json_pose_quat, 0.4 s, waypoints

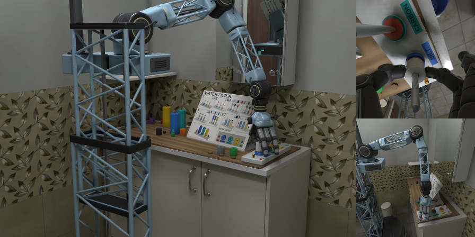R 520 -395 936, 2 -2 -100, -57 -82 0, 32, tips 0 -29 157, 30 95 176, 0 26 160, -30 99 175. Base. Camera -1349 -1188 1493, 81 55 -20, 56 -83 0
{"arm": {"position": [0.520, -0.395, 0.936], "rotation": [0.005, 0.954, -0.298, 0.013], "gripper": 0.032, "thumb": [0.000, -0.029, 0.157], "index": [0.030, 0.095, 0.176], "middle": [0.000, 0.026, 0.160], "ring": [-0.030, 0.099, 0.175]}, "base": [0.000, 0.000, 0.000]}

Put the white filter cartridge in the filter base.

{"arm": {"position": [0.520, -0.395, 0.935], "gripper": 0.035, "thumb": [0.000, -0.030, 0.157], "middle": [0.000, 0.027, 0.160], "ring": [-0.030, 0.098, 0.175]}}
